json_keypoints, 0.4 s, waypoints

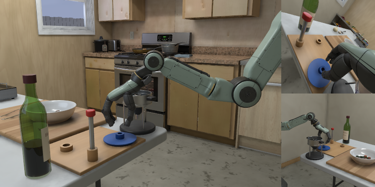R 539 454 90, 1 1 -100, 77 64 2, 42, tips 19 26 148, 27 86 150, 5 87 150, -16 87 145. Camera -214 1046 403, 72 -67 -21, -68 -73 -1
{"arm": {"points": [537.0, 453.3, 210.0, 515.0, 434.5, 89.6, 562.2, 474.2, 90.5], "thumb": [19.5, 25.8, 148.5], "index": [27.3, 86.4, 150.3], "middle": [5.1, 86.7, 150.1], "ring": [-16.2, 87.3, 145.3]}}

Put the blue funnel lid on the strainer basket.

{"arm": {"points": [536.9, 452.3, 185.0, 515.0, 433.7, 64.4, 562.2, 473.3, 65.5], "thumb": [19.8, 25.8, 149.2], "middle": [5.1, 86.9, 150.2]}}
